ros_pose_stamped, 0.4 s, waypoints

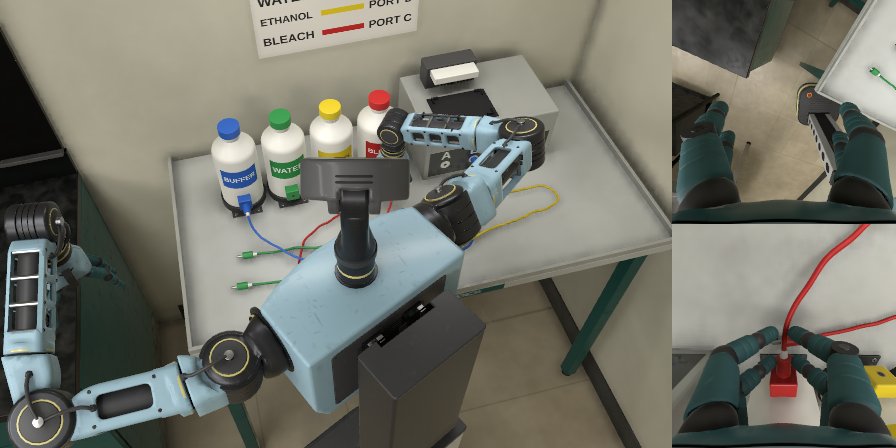R 412 -402 54, 4 -1 -100, 39 92 0, 9, tips 19 -13 130, 19 12 130, -19 16 130, -19 -16 130. L 409 366 316, 0 0 -100, 0 -100 0, 112, tips 19 66 131, 19 -66 131, -19 -66 131, -19 66 131. Base. Camera -389 349 1325, 50 -35 -79, -62 -79 -4
right_pose: {position: {x: 0.4116, y: -0.4019, z: 0.0544}, orientation: {x: 0.200, y: 0.980, z: -0.003, w: 0.021}}
right_gripper: {position: 0.0088}
right_thumb: {thumb_x: 0.0185, thumb_y: -0.0132, thumb_z: 0.1299}
right_index: {index_x: 0.0186, index_y: 0.0119, index_z: 0.1298}
right_middle: {middle_x: -0.0186, middle_y: 0.0156, middle_z: 0.1301}
right_ring: {ring_x: -0.0186, ring_y: -0.0162, ring_z: 0.1299}
left_pose: {position: {x: 0.4089, y: 0.3658, z: 0.3164}, orientation: {x: -1.000, y: 0.000, z: 0.001, w: 0.000}}
left_gripper: {position: 0.1117}
left_thumb: {thumb_x: 0.0186, thumb_y: 0.0661, thumb_z: 0.1310}
left_index: {index_x: 0.0186, index_y: -0.0661, index_z: 0.1310}
left_middle: {middle_x: -0.0186, middle_y: -0.0661, middle_z: 0.1310}
left_ring: {ring_x: -0.0186, ring_y: 0.0661, ring_z: 0.1310}
base: {forward: 0.0000, left: 0.0000, turn_left: 0.000}

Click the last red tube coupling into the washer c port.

right_pose: {position: {x: 0.3901, y: -0.3901, z: 0.0877}, orientation: {x: 0.199, y: 0.980, z: -0.003, w: 0.020}}
right_gripper: {position: 0.0321}
right_thumb: {thumb_x: 0.0185, thumb_y: -0.0236, thumb_z: 0.1315}
right_index: {index_x: 0.0186, index_y: 0.0234, index_z: 0.1314}
right_middle: {middle_x: -0.0186, middle_y: 0.0246, middle_z: 0.1309}
right_ring: {ring_x: -0.0186, ring_y: -0.0250, ring_z: 0.1306}
left_pose: {position: {x: 0.4091, y: 0.3658, z: 0.3162}, orientation: {x: -1.000, y: 0.000, z: 0.001, w: 0.000}}
base: {forward: 0.0003, left: -0.0002, turn_left: 0.000}
